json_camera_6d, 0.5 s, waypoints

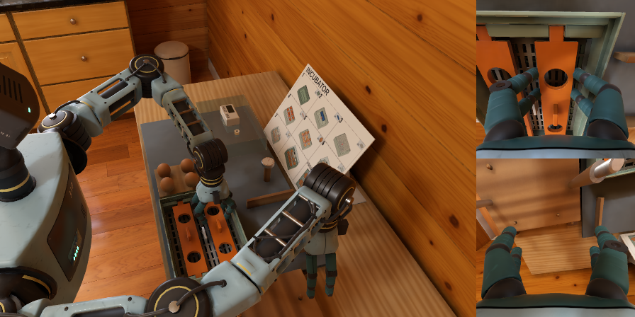R 150 212 802, 0 74 68, -12 -67 73, 112, tips 19 -66 131, 19 66 131, -19 66 131, -19 -66 131. L -68 154 1098, 0 74 67, 96 -20 22, 44, tips 19 30 130, 19 -30 131, -19 -30 131, -19 30 131. Base. Camera 925, 0 -74 -68
{"right": {"position": [0.150, 0.212, 0.802], "rotation": [-0.992, 0.081, -0.094, -0.124, -0.671, 0.731], "gripper": 0.112, "thumb": [0.019, -0.066, 0.131], "index": [0.019, 0.066, 0.131], "middle": [-0.019, 0.066, 0.131], "ring": [-0.019, -0.066, 0.131]}, "left": {"position": [-0.068, 0.154, 1.098], "rotation": [-0.294, -0.645, 0.705, 0.956, -0.195, 0.220], "gripper": 0.044, "thumb": [0.019, 0.030, 0.130], "index": [0.019, -0.030, 0.131], "middle": [-0.019, -0.030, 0.131], "ring": [-0.019, 0.030, 0.131]}, "base": [0.000, 0.000, 0.000]}

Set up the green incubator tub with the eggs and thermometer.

{"right": {"position": [0.150, 0.212, 0.802], "rotation": [-0.992, 0.082, -0.094, -0.124, -0.671, 0.731], "gripper": 0.112, "thumb": [0.019, -0.066, 0.131], "index": [0.019, 0.066, 0.131], "middle": [-0.019, 0.066, 0.131], "ring": [-0.019, -0.066, 0.131]}, "left": {"position": [-0.068, 0.157, 1.101], "rotation": [-0.294, -0.643, 0.707, 0.956, -0.195, 0.220], "gripper": 0.042, "thumb": [0.019, 0.031, 0.130], "index": [0.019, -0.031, 0.131], "middle": [-0.019, -0.031, 0.131], "ring": [-0.019, 0.031, 0.131]}, "base": [0.000, 0.000, 0.000]}
